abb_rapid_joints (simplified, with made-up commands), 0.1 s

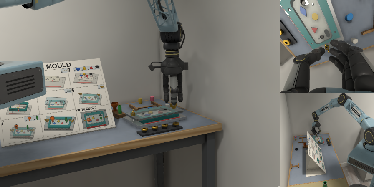R joints 30 67 30 67 -35 55 -15, 878 -209 881, 0 0 -100, 94 34 0, 14, tips 0 -20 176, 30 18 178, 0 18 178, -30 18 178. Torso joints 591. Camera -428 -617 1198, 90 39 -21, 39 -92 -5
MoveAbsJ [29.9,66.7,30.3,67.2,-34.8,54.9,-15.2], v10, fine, tool0;
g_MoveTo 14.1;
Set_thumb [0.0,-19.5,176.0];
Set_index [30.3,17.9,178.1];
Set_middle [0.0,17.9,178.0];
Set_ring [-30.3,17.5,177.8];
Set_torso [591.1];

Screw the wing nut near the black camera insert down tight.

MoveAbsJ [29.6,67.6,29.9,66.8,-34.9,54.1,-15.1], v80, fine, tool0;
g_MoveTo 14.9;
Set_thumb [0.0,-20.0,176.1];
Set_index [30.3,18.2,178.2];
Set_middle [0.0,18.3,178.1];
Set_ring [-30.3,17.8,177.9];
